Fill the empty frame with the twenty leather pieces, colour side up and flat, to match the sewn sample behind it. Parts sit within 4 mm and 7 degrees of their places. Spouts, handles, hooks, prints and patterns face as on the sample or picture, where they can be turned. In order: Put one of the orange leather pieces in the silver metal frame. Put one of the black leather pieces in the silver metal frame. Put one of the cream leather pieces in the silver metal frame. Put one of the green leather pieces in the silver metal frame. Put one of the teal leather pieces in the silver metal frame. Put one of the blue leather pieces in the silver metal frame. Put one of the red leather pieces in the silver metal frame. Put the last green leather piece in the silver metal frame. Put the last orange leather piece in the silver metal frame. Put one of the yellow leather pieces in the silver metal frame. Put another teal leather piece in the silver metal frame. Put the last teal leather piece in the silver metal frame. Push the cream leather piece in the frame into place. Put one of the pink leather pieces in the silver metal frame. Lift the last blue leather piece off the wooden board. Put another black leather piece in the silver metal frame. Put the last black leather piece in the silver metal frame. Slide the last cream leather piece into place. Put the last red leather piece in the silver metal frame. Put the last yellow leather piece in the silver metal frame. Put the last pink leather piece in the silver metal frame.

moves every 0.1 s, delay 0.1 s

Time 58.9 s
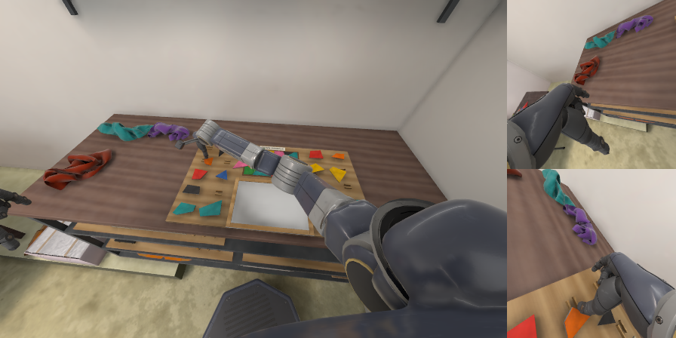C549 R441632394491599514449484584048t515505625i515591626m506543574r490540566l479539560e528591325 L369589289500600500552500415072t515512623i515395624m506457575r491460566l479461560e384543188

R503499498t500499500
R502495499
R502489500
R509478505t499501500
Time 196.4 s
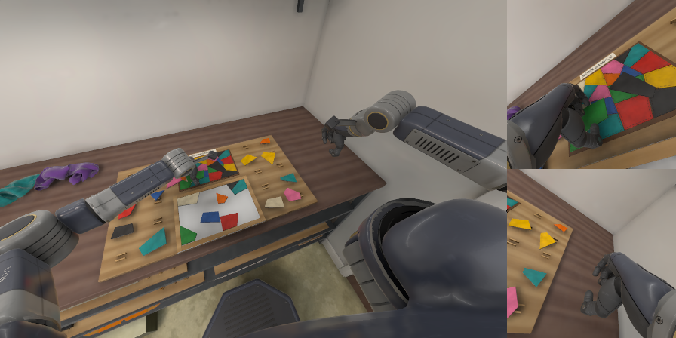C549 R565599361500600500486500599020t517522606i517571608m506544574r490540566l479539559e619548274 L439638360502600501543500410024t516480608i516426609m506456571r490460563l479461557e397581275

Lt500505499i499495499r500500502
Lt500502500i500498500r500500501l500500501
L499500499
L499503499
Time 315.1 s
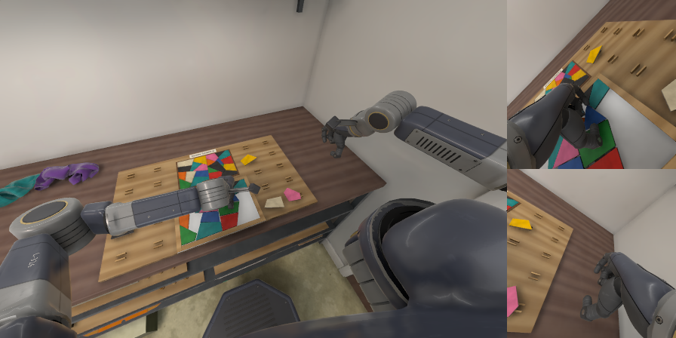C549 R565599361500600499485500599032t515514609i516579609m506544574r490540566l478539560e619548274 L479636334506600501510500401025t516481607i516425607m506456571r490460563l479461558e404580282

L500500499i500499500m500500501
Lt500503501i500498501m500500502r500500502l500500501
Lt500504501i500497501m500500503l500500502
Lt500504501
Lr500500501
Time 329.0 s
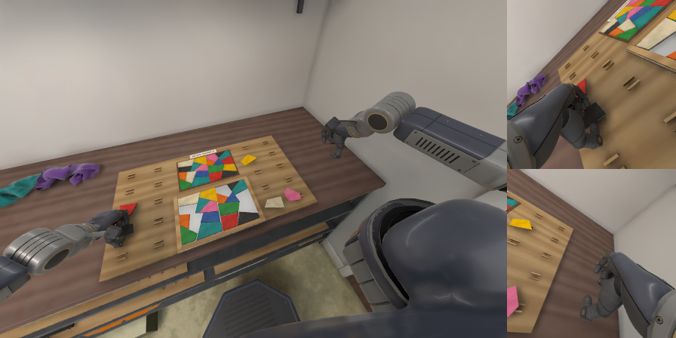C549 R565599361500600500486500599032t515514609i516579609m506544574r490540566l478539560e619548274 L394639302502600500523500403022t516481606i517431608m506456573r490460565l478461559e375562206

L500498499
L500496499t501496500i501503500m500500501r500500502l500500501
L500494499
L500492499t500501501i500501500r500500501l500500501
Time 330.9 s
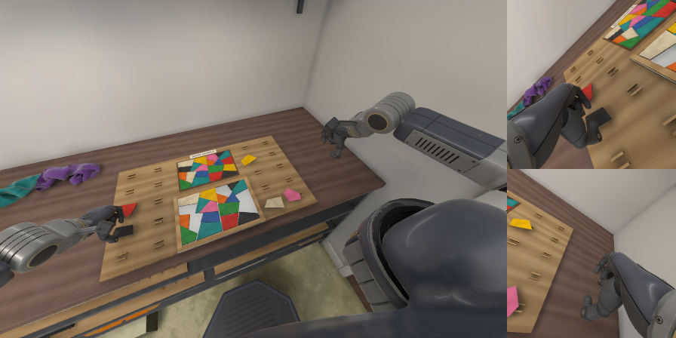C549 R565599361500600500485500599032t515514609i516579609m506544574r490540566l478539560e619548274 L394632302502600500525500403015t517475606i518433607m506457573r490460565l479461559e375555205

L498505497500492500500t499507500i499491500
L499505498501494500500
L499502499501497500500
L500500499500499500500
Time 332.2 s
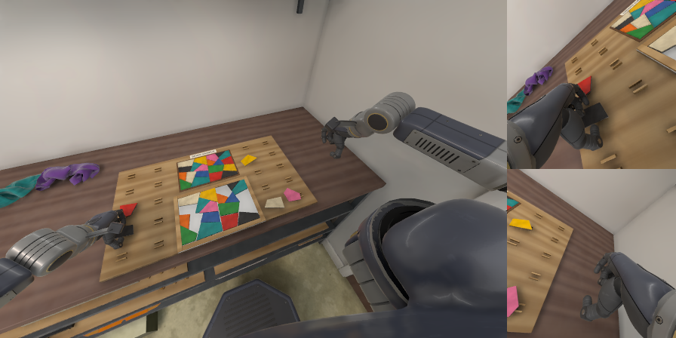C549 R565599361500600500485500599032t515514609i516579609m506544574r490540566l478539560e619548274 L393639301502600501535500406028t516483606i516423607m506457574r490460566l478461560e375566205

hold
L500500499
Lt501495500i500505500
Lt501492500
Lt500499500i500501500r500500499l500500499
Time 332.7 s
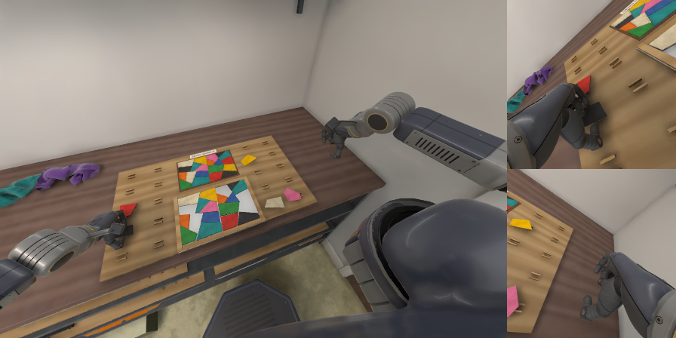C549 R565599361500600500485500599032t515514609i516579609m506544574r490540566l478539560e619548274 L393639301502600501535500406024t516480606i516426607m506457574r490460566l478461560e375566205

Lt500499500i500503500r499500500l501500500
Lt500504500i500501500
Lt500502500m500500499r500500499l500500499
Lt500501500i500501500
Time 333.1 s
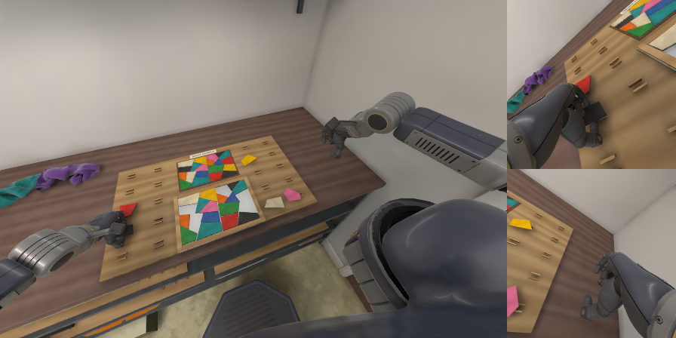C549 R565599361500600500485500599032t515514609i516579609m506544574r490540566l478539560e619548274 L393639301502600501535500406022t516480606i517429607m506457574r490460566l479461560e375566205

Lt500499500m500500499
Lt500497500i500504500m500500501r500500501l501500501
Lt501495500i501504500
Lt500499500i500501500
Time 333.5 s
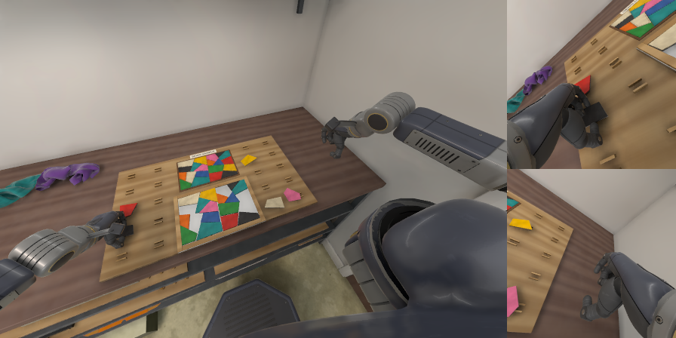C549 R565599361500600500486500599032t515514609i516579609m506544574r490540566l478539560e619548274 L393639301502600501535500406020t516479607i517431608m506457574r490460565l479461559e375566205

Li500499500m500500499
Lr500500499l500500499
Lt500499500i500501500
L500499499m500500499
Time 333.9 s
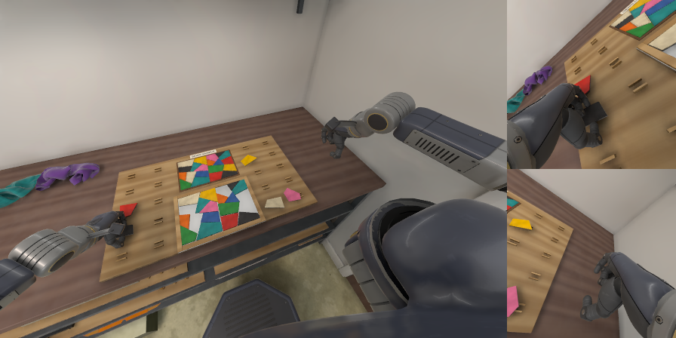C549 R565599361500600500485500599032t515514609i516579609m506544574r490540566l478539560e619548274 L393639301502600501535500406020t516478607i517430608m506457573r490460565l479461559e375566205

L500497499r500500499
L500494499e499493502
L500492499e499491503
L501491499
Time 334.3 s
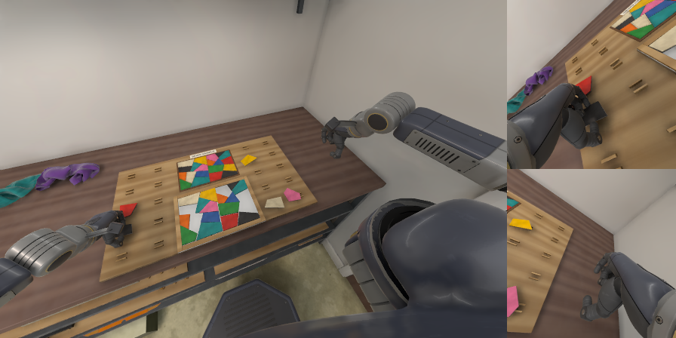C549 R565599361500600500485500599032t515514609i516579609m506544574r490540566l478539560e619548274 L393637301502600501535500406019t516478607i517431608m506457572r490460564l479461559e375563205

L501489499
L500489499
L500490499
L500492499
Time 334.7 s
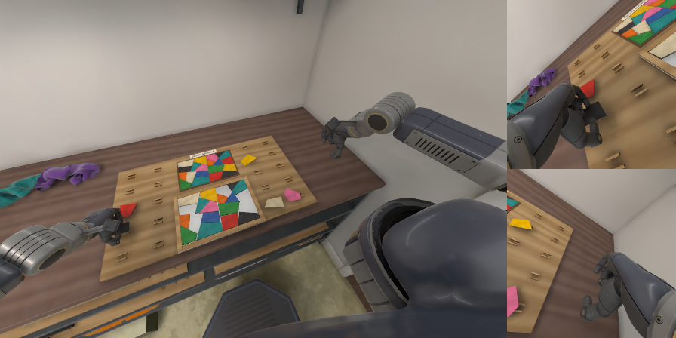C549 R565599361500600500485500599032t515514609i516579609m506544574r490540566l478539560e619548274 L393633301502600501535500406019t516478607i517431608m506457572r490460564l479461558e375560204

L500495499
hold
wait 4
L499500499
hold
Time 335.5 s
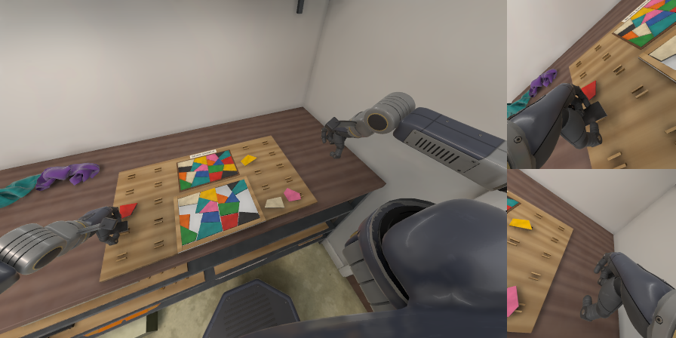C549 R565599361500600500485500599032t515514609i516579609m506544574r490540566l478539560e619548274 L393632301502600501535500406019t516478607i517431608m506457572r490460564l479461558e375559204

hold
R498499498
R490499495500497500500 L501498499500506501500
R479499492500494500500 L501495499499514501500
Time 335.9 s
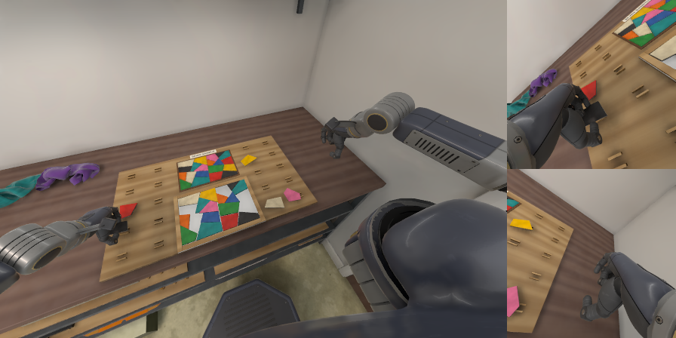C549 R564599360500600499485500599032t515514609i516579609m506544574r490540566l478539560e619548274 L393632301502600501534500406019t516478607i517431608m506457572r490460564l479461558e375559204

R468499488500492500500 L501493498499520500500
R460499485500491500500e496494516 L502492497500525500500i500501499
R460499485501492500500 L501492497500526501500
R466499487500494500500 L501492497500525501500
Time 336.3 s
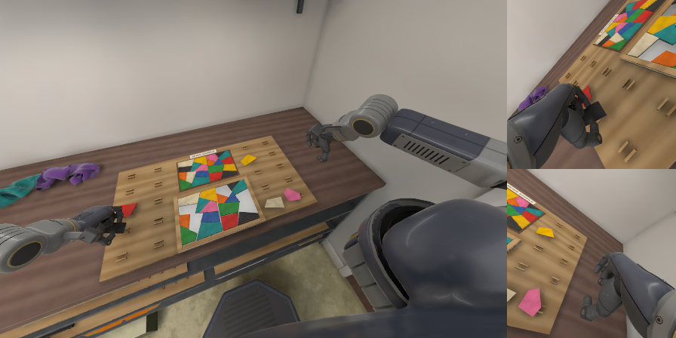C549 R547599355500600500472500596032t515514609i516579609m506544574r490540566l478539560e618546281 L393629300500600499498499400019t516478607i517431607m506457572r490460564l479461558e376545205

R469499488500496500500 L503493496500525500500e500524488
R472499489500497500500 L505493494499529500500e499536488
R475499490500497500500 L506493492499534501500
R482499492 L507493491499538501500
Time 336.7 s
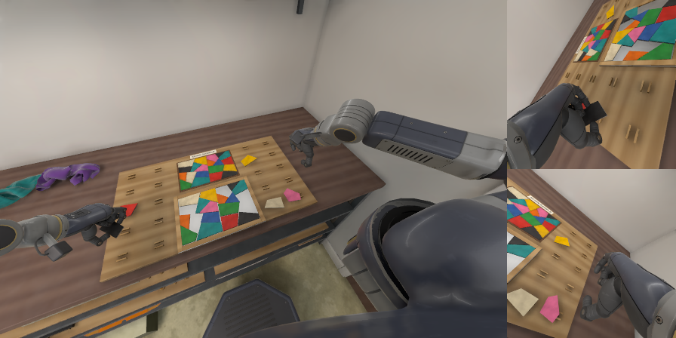C549 R535600350500600500466500594032t515514609i516579609m506544574r490540566l478539560e615545290 L395626298499600498456498410019t516478607i517431607m506457572r490460564l479461558e376557202

R492500496 L508495490498540500500
L509496490498540500500e495511521
L509497490498540501500e494502527
L508498489498540501500e495501529
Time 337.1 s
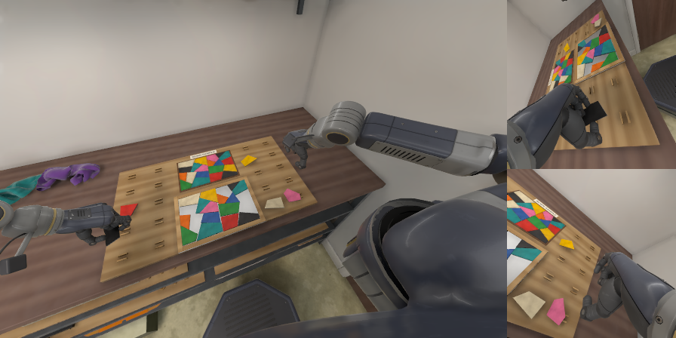C549 R533600349500600500466500594032t515514609i516579609m506544574r490540566l478539560e614545291 L398625295497600497417496444019t516478607i517431607m506457572r490460564l479461558e375562207

L507499489497539500500e496501531
L508500489497539500500e497498534
L508501489497539500500e498495534
L508501489497539500500e499489533
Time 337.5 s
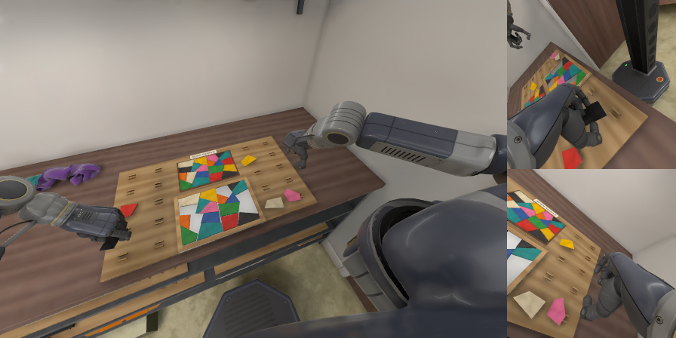C549 R533600349500600500466500594032t515514609i516579609m506544574r490540566l478539560e614545291 L401624290495600496400495501019t516478607i517431607m506457572r490460564l479461558e373562220

Re500499500 L508502489496539499500e502491534
L507502490496537499500e503496532
L506503491497533499500e503497527
L505504493497527500500
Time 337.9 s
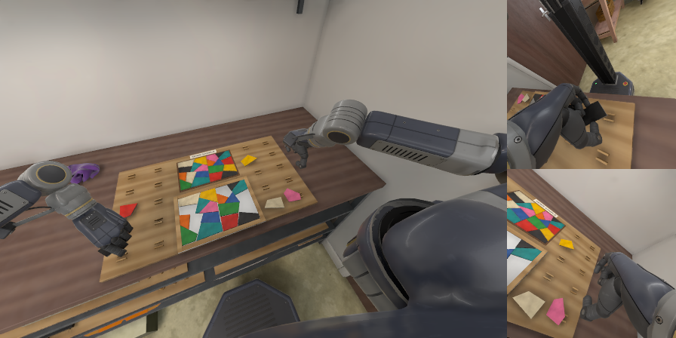C549 R533599349500600500466500594032t515514609i516579609m506544574r490540566l478539560e614544291 L404625285493600494420498560019t516478607i517431607m506457572r490460564l479461558e373558236

L504503495498520500500
L502502497499512500500
L501501498499505500500
hold
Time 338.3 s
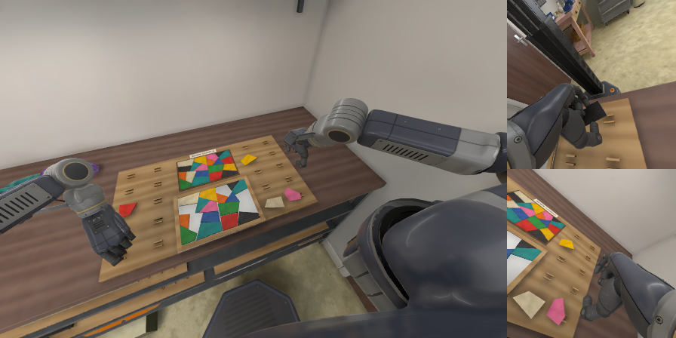C549 R533598349500600500466500594032t515514609i516579609m506544574r490540566l478539560e614544291 L405625284492599493435500576019t516478607i517431607m506457572r490460564l479461558e374558241

hold
hold
Lt500499499 B500500493
B500500479
B500500462
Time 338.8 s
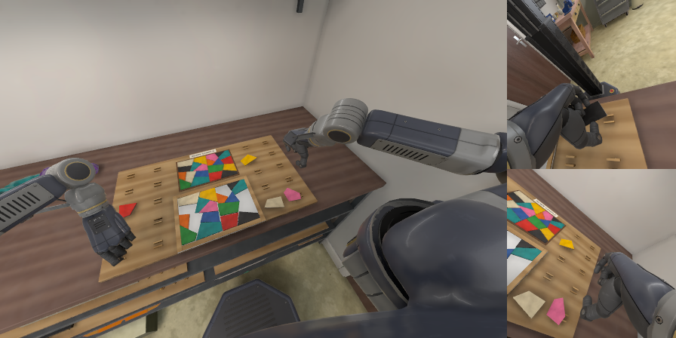C549 R533598349500600500466500594032t515514609i516579609m506544574r490540566l478539560e614544291 L405626284492599493434500576019t516477607i517431607m506457572r490460564l479461558e374558241

B500500449
B500500440
B500500434
B500500431
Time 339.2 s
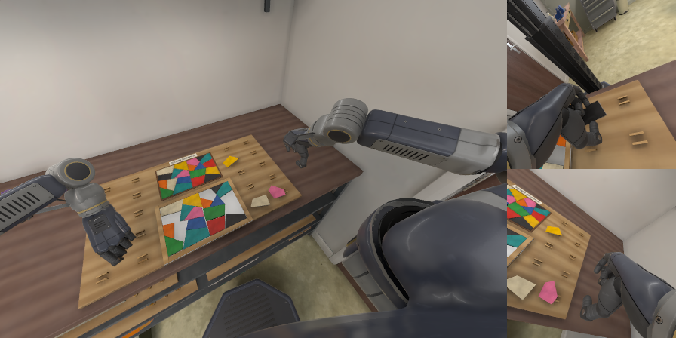C549 R533598349500600500466500594032t515514609i516579609m506544574r490540566l478539560e615544288 L405626284492599493434500575018t516477606i517431607m506457572r490460564l479461558e375558244

B500500433
B500500439
B500500449
B500500461
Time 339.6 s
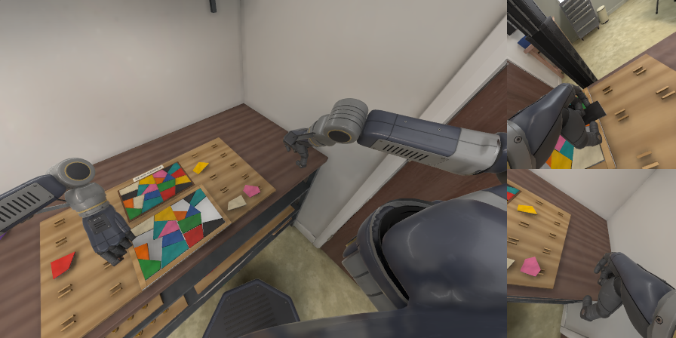C549 R533598349500600500466500594032t515514609i516579609m506544574r490540566l478539560e614544291 L405626284492599493434500575018t516477606i517431607m506457572r490460564l479461558e374558241

L499500499 B500500477
hold
hold
L500507500 B500500500
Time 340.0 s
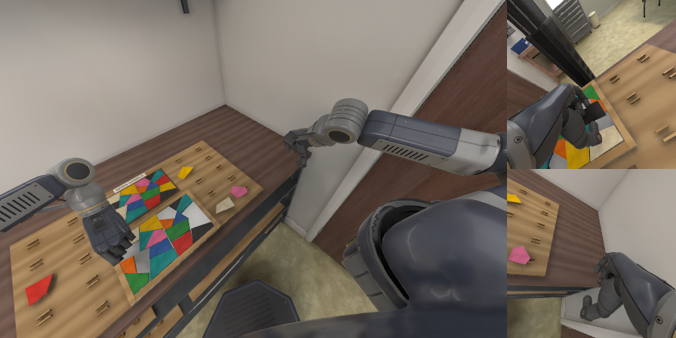C549 R533598349500600500466500594032t515514609i516579609m506544574r490540566l478539560e613544291 L405626284492599493434500575018t516477606i517431607m506457572r490460564l479461558e374558241

L501515502501501500500
L502519502501502500500
L502519502
L502513501
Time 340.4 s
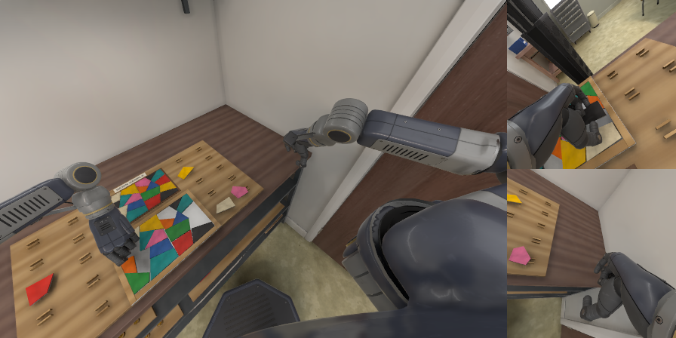C549 R533598349500600500466500594032t515514609i516579609m506544574r490540566l478539560e614544291 L406631285492599494435500576018t516477606i517431607m506457572r490460564l479461558e375561242

hold
hold
hold
hold
L499500499502501496500e499500496
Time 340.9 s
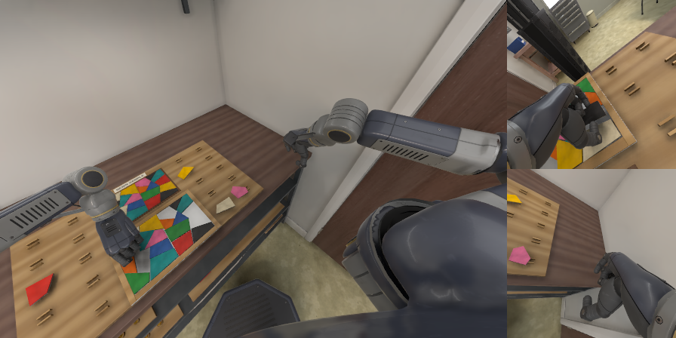C549 R533598349500600500466500594032t515514609i516579609m506544574r490540566l478539560e614544291 L406635286492599494436500577018t516477606i517431607m506457572r490460564l479461558e375563243

L499501499504501494500
L500502498503500496500
L500503499
L500503499
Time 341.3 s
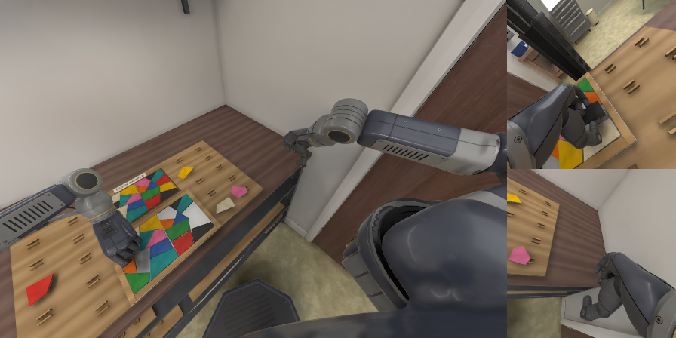C549 R533598349500600500466500594032t515514609i516579609m506544574r490540566l478539560e614544291 L406635286498600498436500577018t516477606i517431607m506457572r490460564l479461558e374564240

L501503499
hold
L500501499
hold
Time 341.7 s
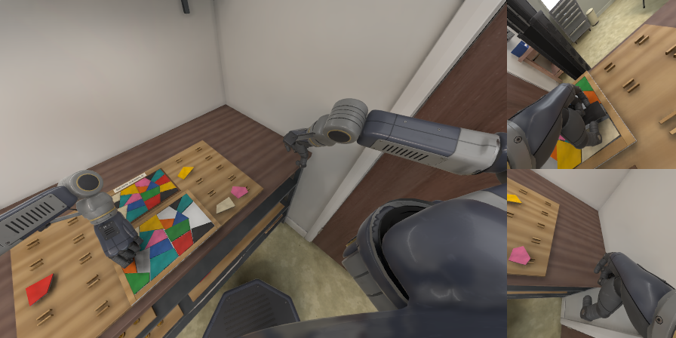C549 R533598349500600500466500594032t515514609i516579609m506544574r490540566l478539560e614544291 L406636286498600497436500577018t516477606i517431607m506457572r490460564l479461558e374565240

Lt500501500i500499500
Lt500503500i500498500
Lt500504500i500496500
Lt499504500i500496500
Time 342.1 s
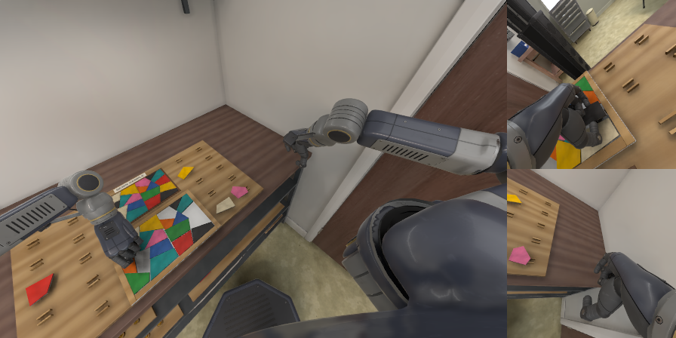C549 R533598349500600500466500594032t515514609i516579609m506544574r490540566l478539560e614544291 L406637286498600497436500577020t516478606i517430607m506457572r490460564l479461558e374565240

Lt499503500i499495500m500500501r500500501
Ll500500501
L500499499t500501500m500500501r500500501
L500495499m500500501r500500501
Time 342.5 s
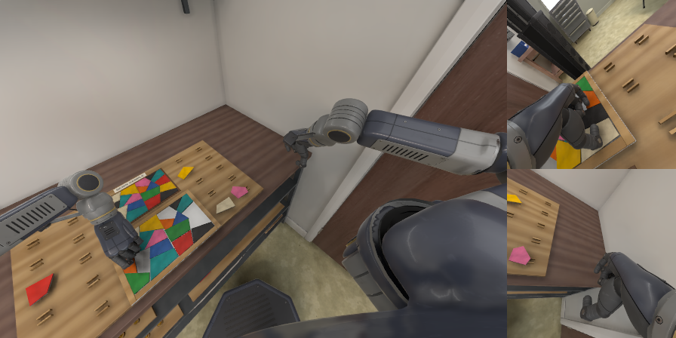C549 R533598349500600500466500594032t515514609i516579609m506544574r490540566l478539560e614544291 L406637286498600497436500577027t516482606i516424607m506457573r490460565l479461559e374565240

L502491500t500501500i500499500
L509484504501501500500
L517478509500502500500e502489512
L528478515500502500500t500501500e506490524
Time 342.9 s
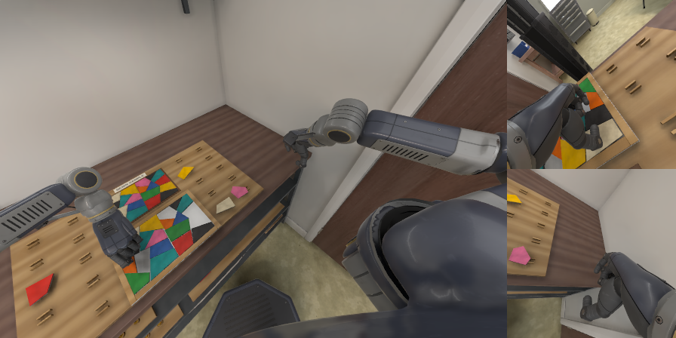C549 R533598349500600500466500594032t515514609i516579609m506544574r490540566l478539560e614544291 L408633287498600498437500577028t516483606i516423607m506457574r490460566l479461559e375564241

L539483521500502500500e510496532
L546489525500503500500e516498542
L550493527499503500500e521501546
L551495528500503501500e525503545
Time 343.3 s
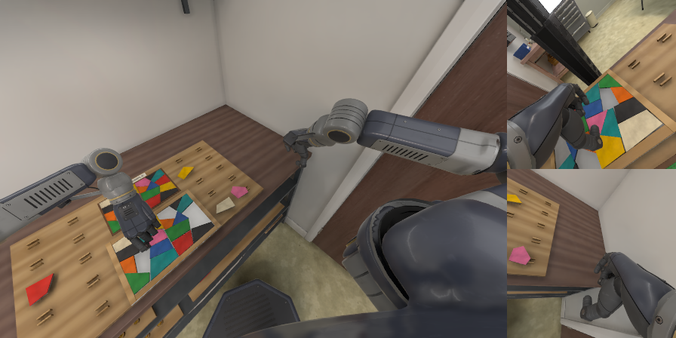C549 R533598349500600500466500594032t515514609i516579609m506544574r490540566l478539560e614544291 L423625296497600498440500580029t516483607i516423607m506457574r490460566l479461559e379560254

L551497528500503500500e531504546
L551500527500503500500e535504544
L552503527500503500500e538505540
L551505528501503500500e543507538
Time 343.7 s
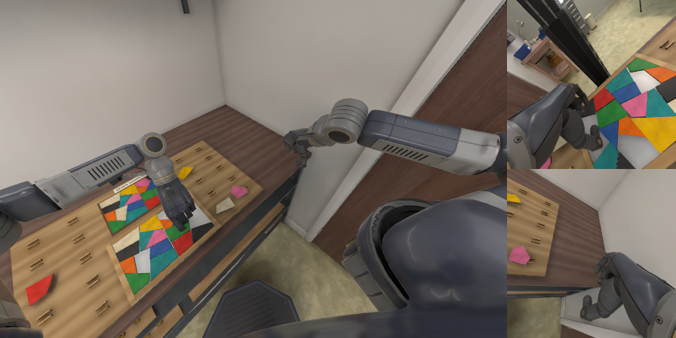C549 R533598349500600500466500594032t515514609i516579609m506544574r490540566l478539560e613544291 L448624310496600496444501583029t516483607i516423607m506457574r490460566l479461559e396562279

L550507527501503500500e547507535
L545510524500503500500e546507528
L537511520e542508522
L525512513501502500500e531507514
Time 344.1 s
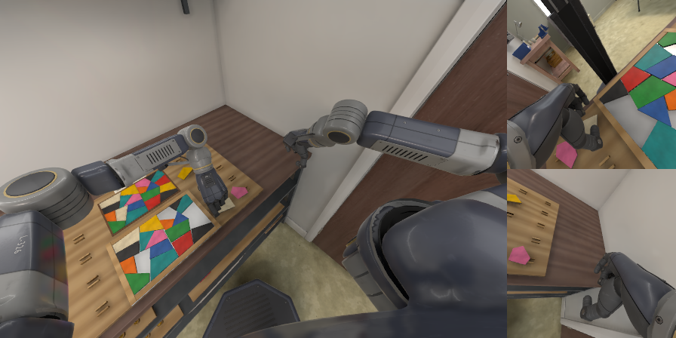C549 R533599349500600500466500594032t515514609i516579609m506544574r490540566l478539560e613544290 L467628321495600496447501585029t516483607i516423607m506457574r490460566l479461559e411565290

L514513507e520506508
L505508502
L501502500
hold
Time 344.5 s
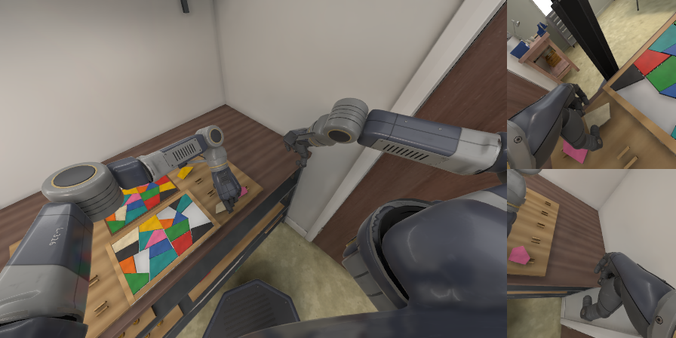C549 R532598349500600500466500594032t515514609i516579609m506544574r490540566l478539560e613544290 L475632325495600496449501586029t516483607i516423607m506457574r490460566l479461559e421567294

hold
L498505499
L498510499
L498512499
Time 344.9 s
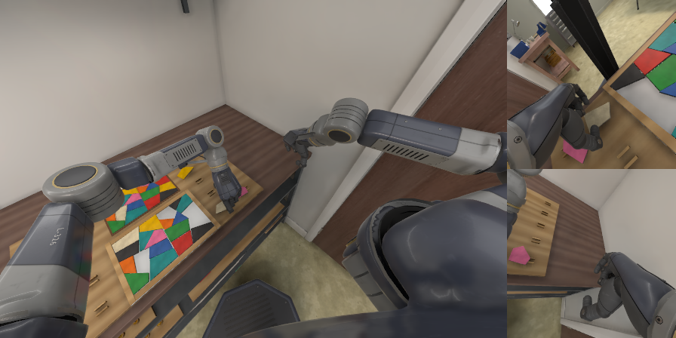C549 R532598349500600500466500594032t515514609i516579609m506544574r490540566l478539560e613544290 L474634325495600497449500586029t516483607i516423607m506457574r490460566l479461559e421568294

L498511498
L499508498
L500504499
hold
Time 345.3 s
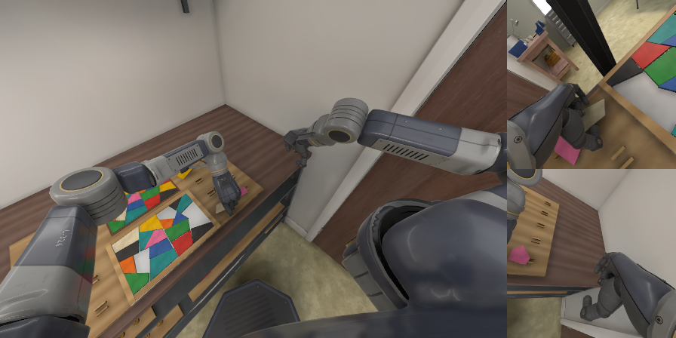C549 R532598349500600500466500594032t515514609i516579609m506544574r490540566l478539560e613544290 L474638325495600497449500586029t516483607i516423607m506457574r490460566l479461559e422570294

L499500499
Lt501496500i501504501
Lt501495500
Li501505500
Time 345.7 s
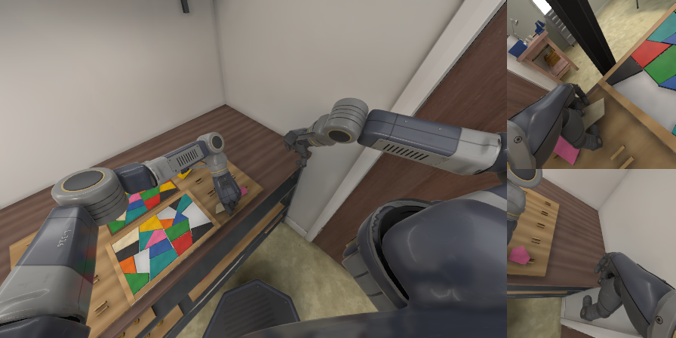C549 R532598349500600500466500594032t515514609i516579609m506544574r490540566l478539560e613544290 L474638325495600497449500586024t516480607i517426608m506457574r490460566l479461559e422570294

Lt500497500i500505500
Lt500499500i500503500
Lt500502499i500500499
Lm500500499r500500499l500500499
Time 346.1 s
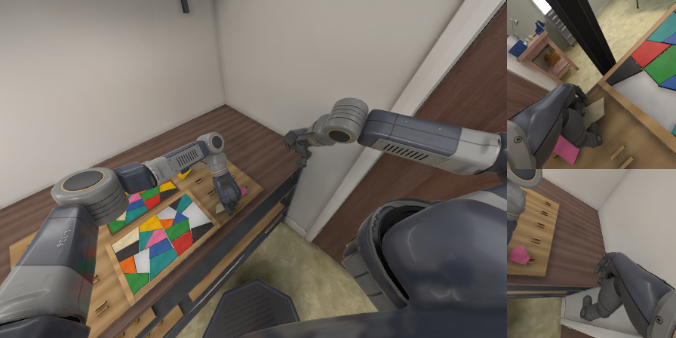C549 R532598349500600500466500594032t515514609i516579609m506544574r490540566l478539560e613544290 L474638325495600497449500586022t516479607i517429608m506457574r490460566l479461559e422570294

Lt500501500
Li500501500
L500497499m500500499r500500499
L500494499
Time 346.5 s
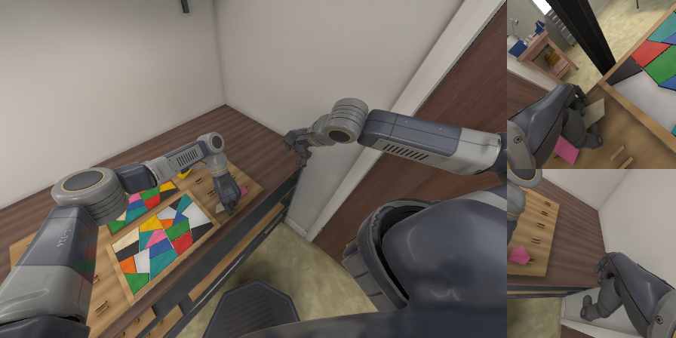C549 R532598349500600500466500594032t515514609i516579609m506544574r490540566l478539560e613544290 L474638325495600497449500586023t516481607i517429607m506457573r490460565l478461559e422570294

L499492498
L499491498
L499489499
L500488499e500492501
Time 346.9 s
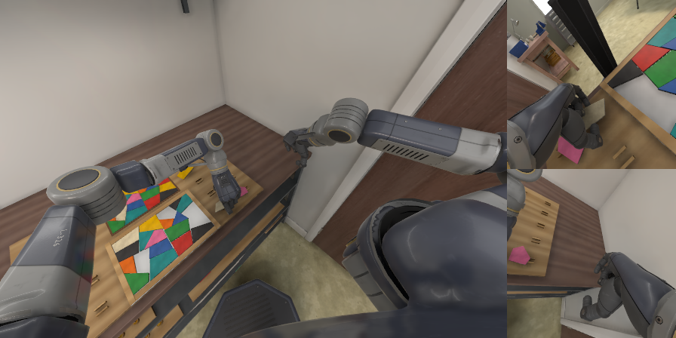C549 R532598349500600500466500594032t515514609i516579609m506544574r490540566l478539560e613544290 L474635325495600497449500586023t516481607i517429607m506457572r490460564l478461558e421569293

L500490498e500492501
L500492498
L499495499
hold
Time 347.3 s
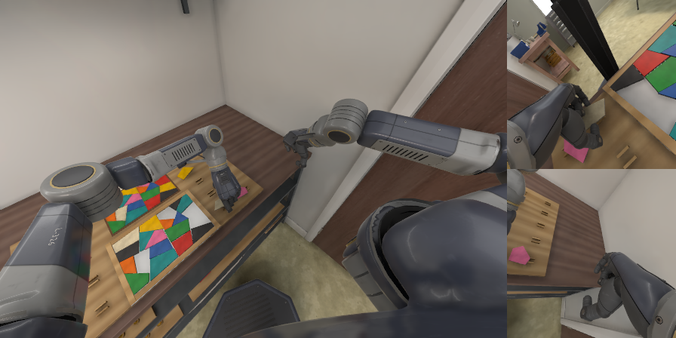C549 R532599349500600500466500594032t515514609i516579609m506544574r490540566l478539560e613544291 L474631325495600497449500586023t516481607i517429607m506457572r490460564l478461558e420567294

hold
hold
L494492494500494500500
L486485488501487500500
L473484478501479499500e448494473
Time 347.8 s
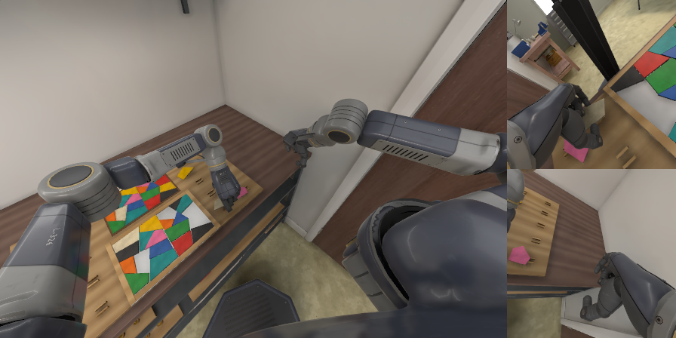C549 R532599349500600500466500594032t515514609i516579609m506544574r490540566l478539560e613544290 L473630324495600497446500584023t516481607i517429607m506457572r490460564l478461558e418566293

L461487468500472499500e435496457
L453492462500467499500e432498442
L451496459500465499500e437499429
L450501457499464499500e446499418
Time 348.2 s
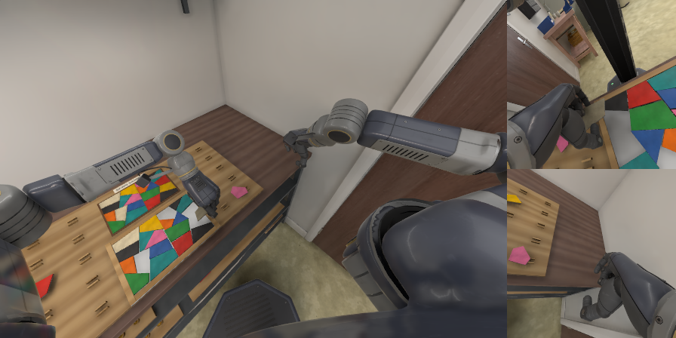C549 R533598349500600500466500594032t515514609i516579609m506544574r490540566l478539560e614544290 L456625310498600497414500551023t516481607i517429607m506457572r490460564l478461558e385564266

L450503457499464500500e458500410
L449506458499464500500e472500406
L451509459499465500500e486499407
L456512463498468500500e498500417
